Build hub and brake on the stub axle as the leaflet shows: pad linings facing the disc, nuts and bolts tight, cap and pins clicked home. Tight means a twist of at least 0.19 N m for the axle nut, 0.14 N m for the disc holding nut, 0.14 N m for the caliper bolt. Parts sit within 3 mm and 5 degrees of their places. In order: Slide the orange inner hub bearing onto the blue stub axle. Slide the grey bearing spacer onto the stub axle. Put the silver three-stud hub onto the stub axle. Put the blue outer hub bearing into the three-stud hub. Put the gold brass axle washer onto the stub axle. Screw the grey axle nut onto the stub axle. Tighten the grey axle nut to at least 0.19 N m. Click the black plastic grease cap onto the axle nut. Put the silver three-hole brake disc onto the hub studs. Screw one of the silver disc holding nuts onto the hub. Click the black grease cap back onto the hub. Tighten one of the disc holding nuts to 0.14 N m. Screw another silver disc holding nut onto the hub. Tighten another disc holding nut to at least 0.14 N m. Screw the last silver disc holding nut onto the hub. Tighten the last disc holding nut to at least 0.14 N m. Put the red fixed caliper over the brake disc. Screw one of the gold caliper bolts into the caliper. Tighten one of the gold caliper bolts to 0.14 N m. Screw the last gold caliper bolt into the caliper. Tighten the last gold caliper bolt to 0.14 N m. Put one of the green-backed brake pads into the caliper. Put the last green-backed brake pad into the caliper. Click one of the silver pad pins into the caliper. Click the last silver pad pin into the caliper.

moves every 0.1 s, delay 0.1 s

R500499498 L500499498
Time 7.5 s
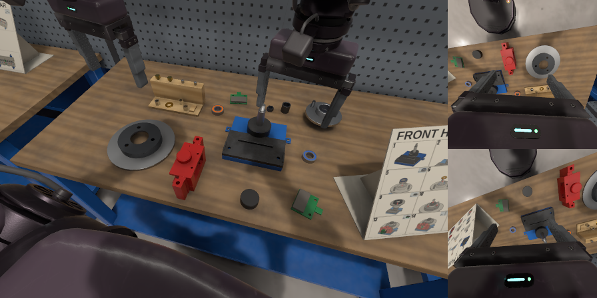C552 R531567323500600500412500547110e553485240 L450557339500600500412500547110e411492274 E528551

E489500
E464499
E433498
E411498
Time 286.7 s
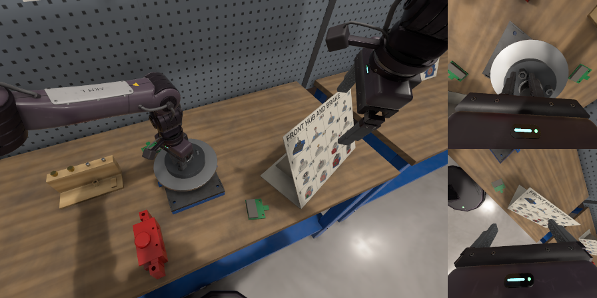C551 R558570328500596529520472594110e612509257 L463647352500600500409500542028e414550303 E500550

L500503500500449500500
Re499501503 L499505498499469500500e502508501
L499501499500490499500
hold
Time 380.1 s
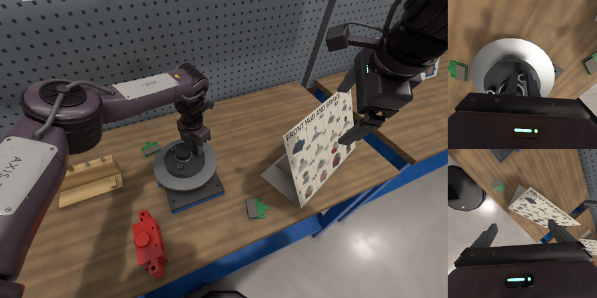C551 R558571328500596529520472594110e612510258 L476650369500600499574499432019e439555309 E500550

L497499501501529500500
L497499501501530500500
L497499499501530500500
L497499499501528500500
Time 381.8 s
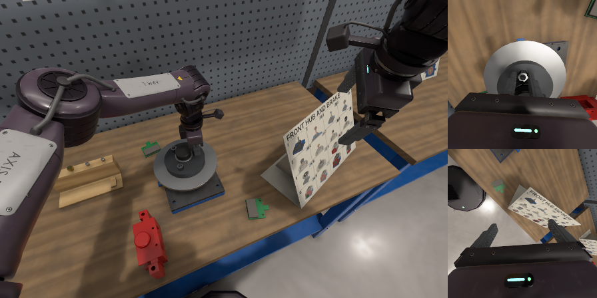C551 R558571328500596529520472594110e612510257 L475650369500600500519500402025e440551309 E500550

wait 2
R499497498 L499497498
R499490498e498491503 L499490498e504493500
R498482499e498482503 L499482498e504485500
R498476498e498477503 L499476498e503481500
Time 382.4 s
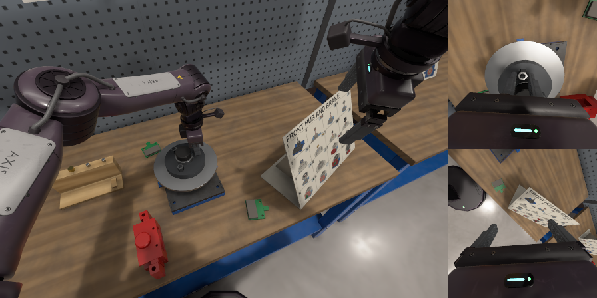C551 R558570328500596529520472594110e612509257 L475649369500600500520500402025e440551309 E500550

R499474498e498477502 L499474497e503479500
R499475499e498478502 L499476498e504480500
R499479499e498479503 L499480499e504483500
R499483499e499480504 L499484498e505485500
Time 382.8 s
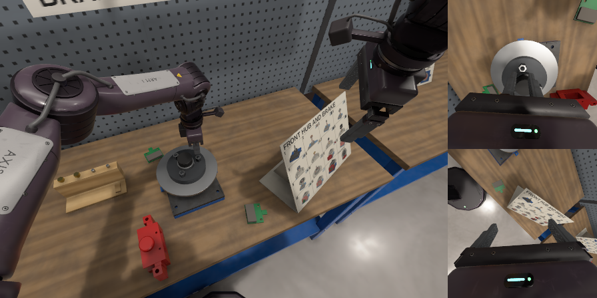C551 R559569328500596529520471594110e612509257 L475648369500600500520500402025e439550309 E500550

R498491499e500485504 L499490498e505490500
hold
R499499498
hold
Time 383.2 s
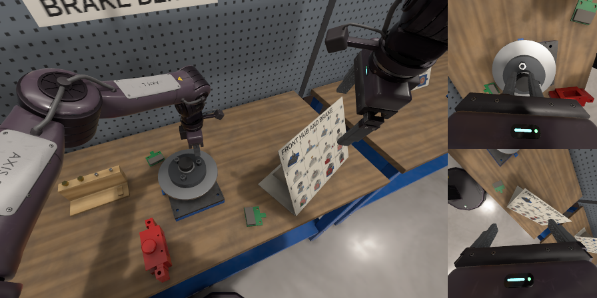C551 R558571328500596529520472594110e612510257 L476650369500600500519500402025e440552309 E500550

hold
L498499497500499499500
L495500491500495499500
L491501483500490500539
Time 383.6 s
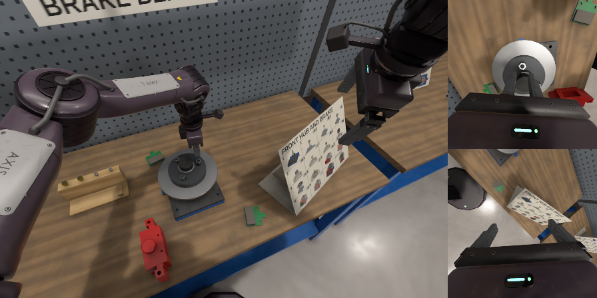C551 R558571328500596529520472594110e612510257 L475650368500600500523500403025e437551309 E500550

L487503474500483500500
L483504465500477500500
L479506456500472500500
L477506451500468500500
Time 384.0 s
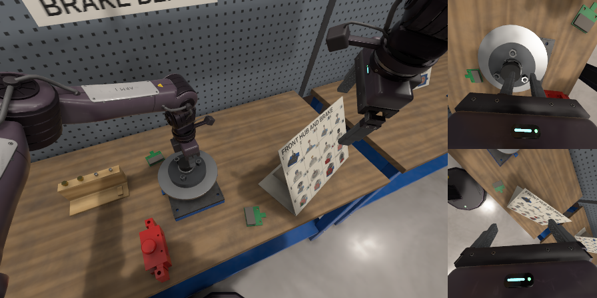C551 R558571328500596529520472594110e612510257 L468652354500600500553500415046e420552305 E500550

L476507448500465500500
L477507448500465500500
L477508448499465500500e464508478
L476507448499465499500e465506475
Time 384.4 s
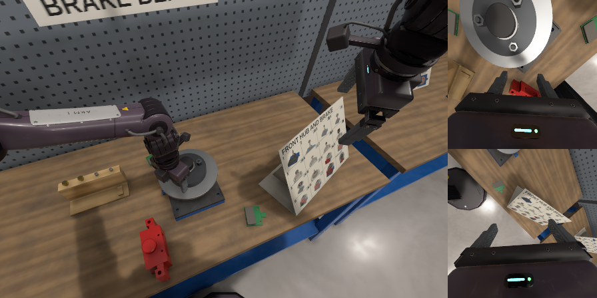C551 R559571328500596529520472594110e613510258 L458656332500600500589500454064e401556296 E500550

L476508448499465500500
L476508448499465500500
L477507449500466500500
L478508450500467500500
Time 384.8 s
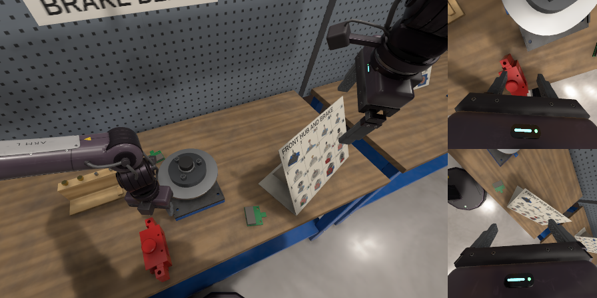C551 R559570328500596529520472594110e612509257 L448659309500600500600500506064e386559282 E500550

L482510458500472500500
L486512469499478500500
L492514482499487500500
L497514492500495500500
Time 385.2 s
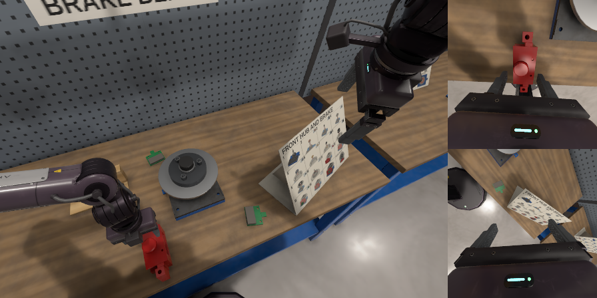C551 R559570329500596529520471594110e613509258 L441664296501600500592499539064e379562272 E500550

L499509497
hold
hold
hold
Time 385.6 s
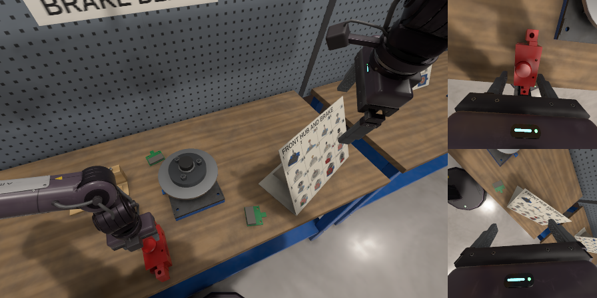C551 R559570328500596529520472594110e612509258 L441666295500600500592500540064e379563272 E500550

hold
hold
L501499500
hold
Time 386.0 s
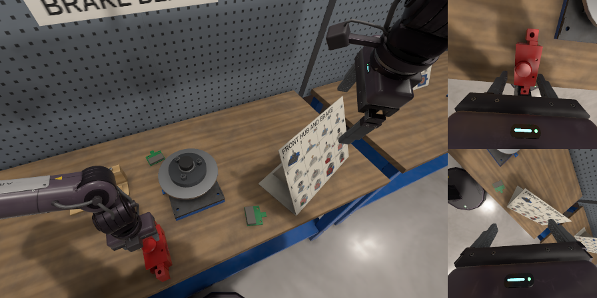C551 R559570328500596529520471594110e612509258 L441666295500600500592500539064e379563272 E500550

L501500500
hold
hold
L500506499
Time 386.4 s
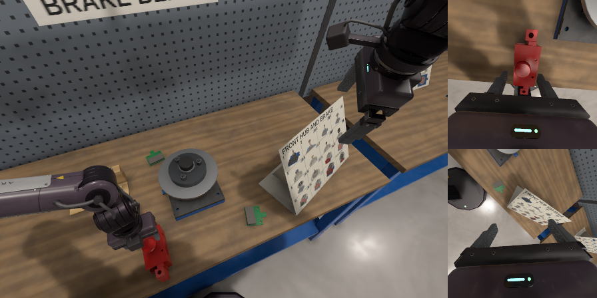C551 R559570328500596529520472594110e612509258 L441666295500600500592500539064e379563272 E500550

L500513499e505503506
L501519499
L501521499500501500500
L500518498
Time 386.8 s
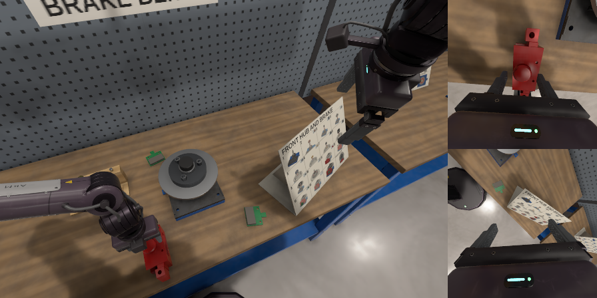C551 R559571328500596529520472594110e612510258 L442675295500600500592500539064e381566275 E500550

L500511499
L500505499
hold
hold
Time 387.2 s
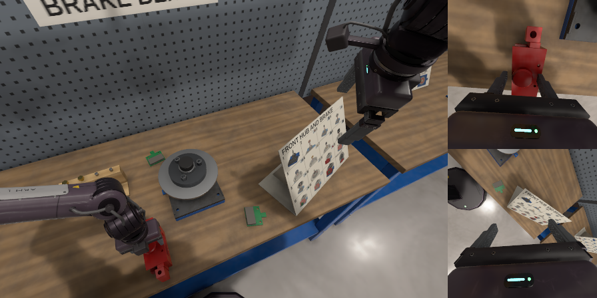C551 R559571328500596529520472594110e613510258 L441678295500600500592500539064e382568275 E500550

L500499499500500500460
L500499499500500500460
L500499499500500500460
hold
L500500499500500500460
L500500499500500500460
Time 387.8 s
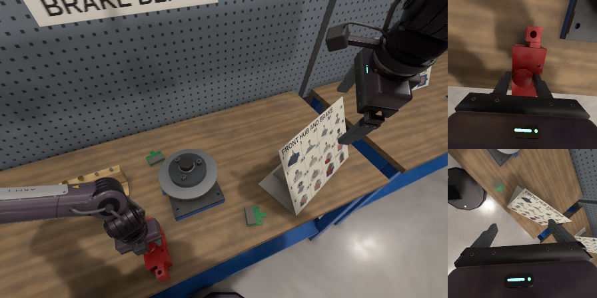C551 R559571328500596529520472594110e612510258 L441678295500600500592500539044e382568275 E500550

L500500499500500500490
L500500499500500500490
L500500499500500500490
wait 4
L500497499
L500495499
L501491499
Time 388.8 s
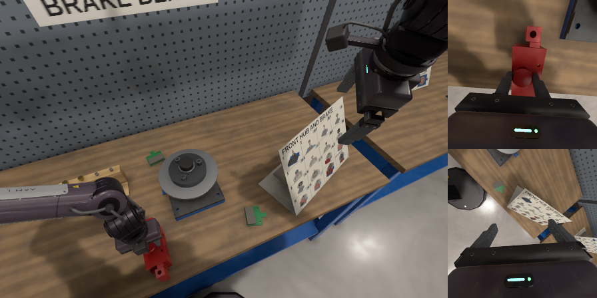C551 R559571328500596529520472594110e613510258 L441678295500600499592500539044e382567275 E500550

L502488499501501500500
L504489499501503500500
L505493499500505500500
L506491499500506499500
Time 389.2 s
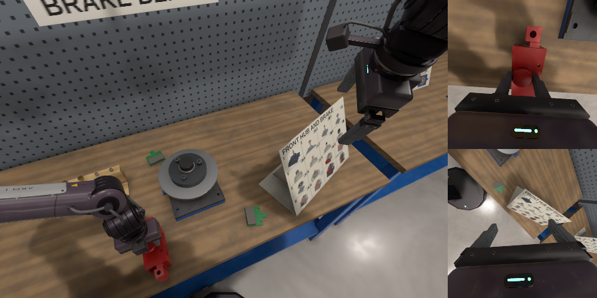C551 R559570328500596529520472594110e613510257 L442676295499600499593501536044e383567276 E500550

L506492499501507499500
L508495498501509499500
L509496497500511499500
L510495498500512499500
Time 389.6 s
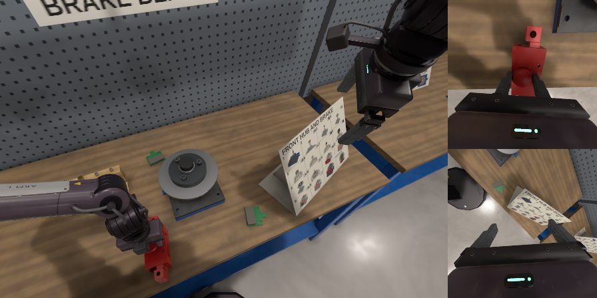C551 R559571328500596529520472594110e613510257 L445675294500600500597500524044e384567277 E500550

L511495498500513499500
L513496499500515499500e510498513
L513496500500516500500
L514495503501517500500
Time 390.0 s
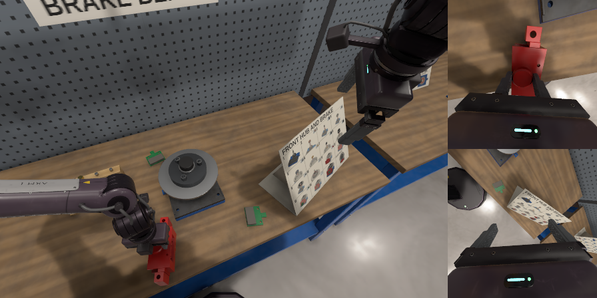C551 R559570328500596529520472594110e613509257 L450674294500600499600500502044e388566282 E500550

L514495505501518499500
L515496508500520499500
L516496510500521499500
L517495511501522499500
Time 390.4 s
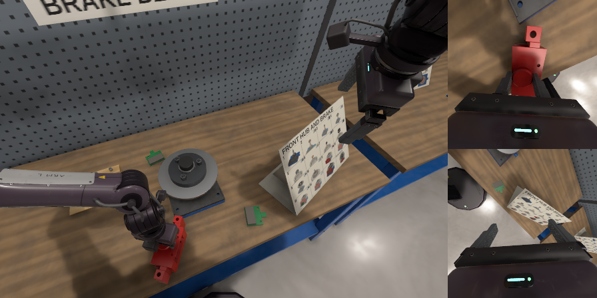C551 R559570328500596529520472594110e613509257 L456674297500600499596499472044e393567288 E500550

L517495511501522500500
L516496510500521500500
L516496510500520499500
L514495509500519499500e519495512
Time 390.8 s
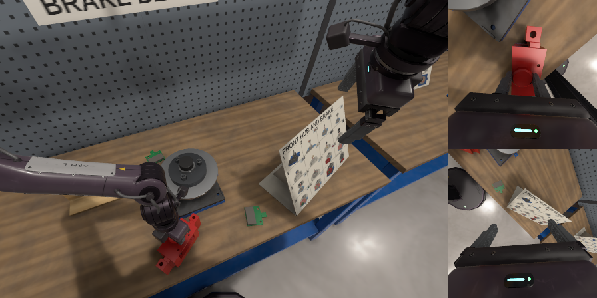C551 R559570328500596529520472594110e612509257 L463674303500600499581500442044e401566294 E500550

L513495508500517499500e518495511
L512496508500516499500e515497509
L512496507500515499500e514498508
L512495508500513500500e517497509
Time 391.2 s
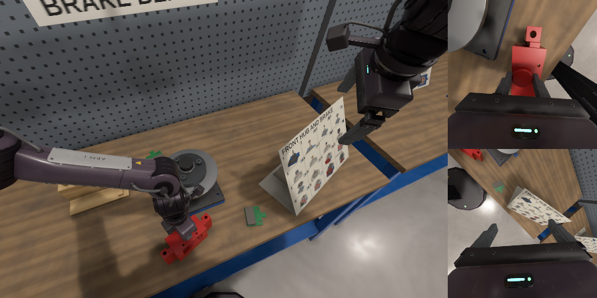C551 R559570328500596529520472594110e612509257 L469675307500600499563499422044e407565299 E500550

L512495510500512500500
L512495512500511499500
L512495514500509499500
L512495515500508500500
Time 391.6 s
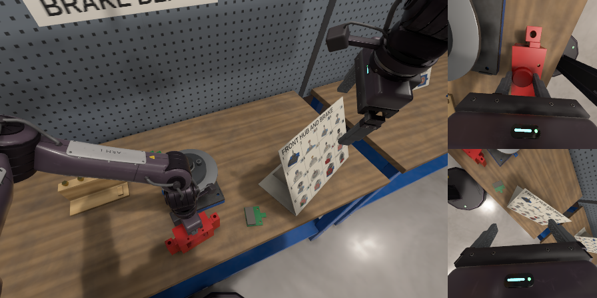C551 R559571328500596529520472594110e612510257 L474675312500600499548499412044e414565302 E500550

L511495515500507500500
L511495515500506500500
L510495514500505499500
L508495511501504499500
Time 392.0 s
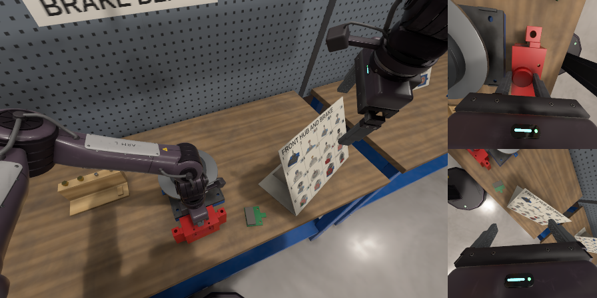C551 R559571328500596529520472594110e612510257 L479675319499600499538499408044e420565304 E500550

L506496508500504500500
L504496505500503500500
L502495504
hold
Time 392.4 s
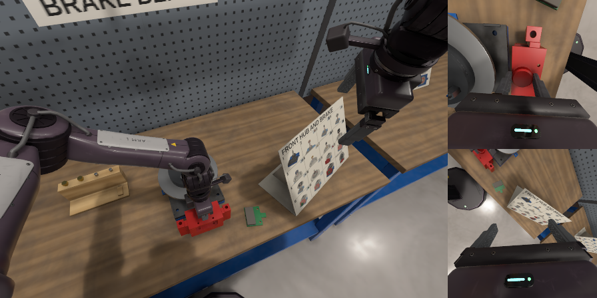C551 R559571328500596529520472594110e612510257 L482675323499600499534500406044e423564305 E500550

L500495499499501500500
L499496498
hold
hold
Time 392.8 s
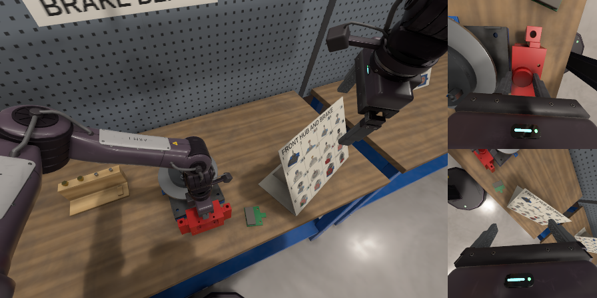C551 R559571328500596529520472594110e612510257 L482675323499600499533499406044e423564305 E500550

hold
hold
L499495498
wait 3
L499494498
L499491498
L500488499
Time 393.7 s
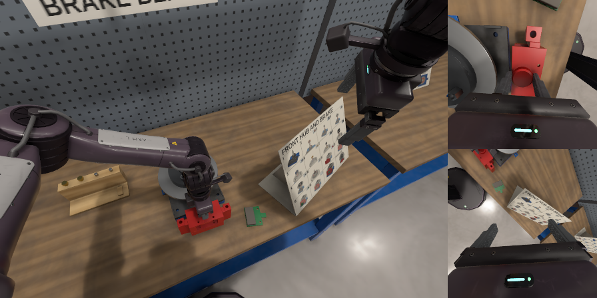C551 R559571328500596529520472594110e612510257 L482674323499600499533499405044e423564305 E500550

L500487499
L499486498
L499485498
L499485501501500499500
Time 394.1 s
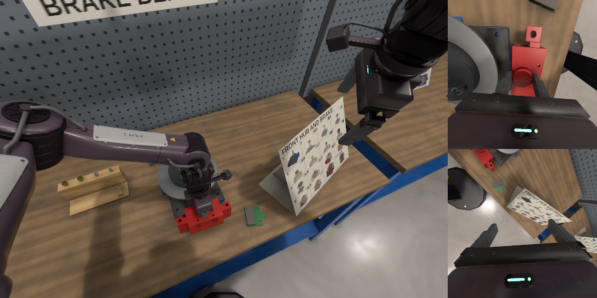C551 R559571328500596529520472594110e612510257 L482669323499600499533499406044e422562305 E500550

L498487503
L497491505
L496494506
L497495506
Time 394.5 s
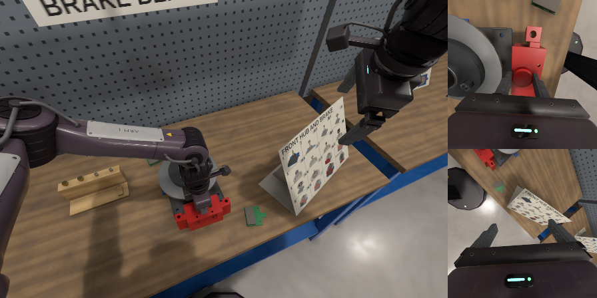C551 R559571328500596529520472594110e612510257 L481667326500600500533500406044e420560305 E500550

L498495503
hold
hold
L498497501
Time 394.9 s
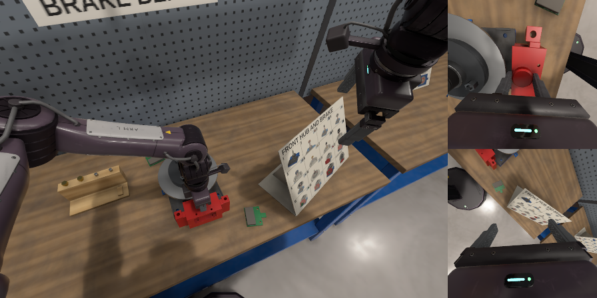C551 R559571328500596529520472594110e612510257 L481667327500600500533500406044e420560305 E500550

L497498504
L496499506
L495499508499501500500
L495498508
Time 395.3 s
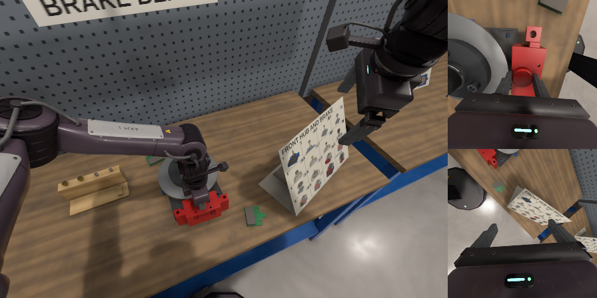C551 R559571328500596529520472594110e612510257 L479668330500600499532499405044e421560305 E500550

L496496506500500500500
L496495505
L495495506
L496495505
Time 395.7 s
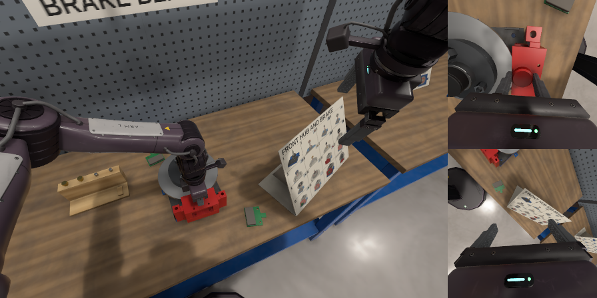C551 R559571328500596529520472594110e612510257 L477669333500600499532499405044e421560305 E500550

L496496503
L496496501
L495495500500499500500
L496495500500498500500
